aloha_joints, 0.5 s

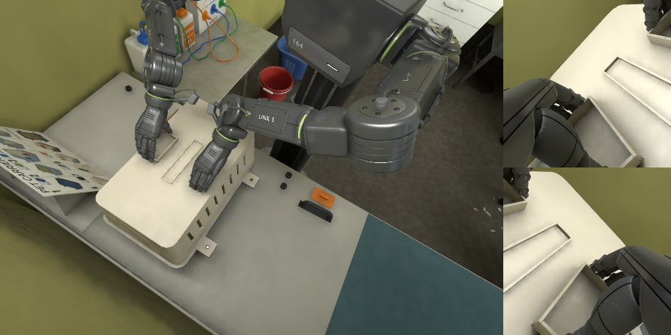R joints 64 52 -78 109 46 -56 44, 546 -166 296, 3 2 -100, 94 34 4, 81, tips 12 -10 103, 18 91 103, 4 88 105, -10 87 103, -23 81 89. L joints 100 9 -123 103 50 -68 116, 514 -17 296, 4 0 -100, -100 -8 -4, 81, tips 12 11 103, 17 -91 104, 4 -87 106, -10 -86 103, -24 -83 89. Torso joints 925. Base. Camera 690 209 903, -40 -22 -89, -67 73 12
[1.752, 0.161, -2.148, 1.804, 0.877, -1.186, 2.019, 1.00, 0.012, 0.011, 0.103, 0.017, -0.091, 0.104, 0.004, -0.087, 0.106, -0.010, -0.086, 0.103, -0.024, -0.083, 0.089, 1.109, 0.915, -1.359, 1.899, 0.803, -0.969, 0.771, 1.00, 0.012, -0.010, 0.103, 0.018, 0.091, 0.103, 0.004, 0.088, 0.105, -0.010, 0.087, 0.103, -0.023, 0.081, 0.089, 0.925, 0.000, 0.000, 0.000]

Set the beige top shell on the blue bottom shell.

[1.747, 0.159, -2.150, 1.798, 0.875, -1.184, 2.014, 0.91, 0.012, -0.003, 0.105, 0.017, -0.084, 0.106, 0.004, -0.081, 0.107, -0.010, -0.084, 0.103, -0.024, -0.082, 0.089, 1.102, 0.912, -1.361, 1.893, 0.795, -0.958, 0.765, 0.91, 0.012, 0.005, 0.105, 0.018, 0.082, 0.105, 0.004, 0.083, 0.106, -0.010, 0.084, 0.104, -0.023, 0.081, 0.089, 0.925, 0.000, 0.000, 0.000]
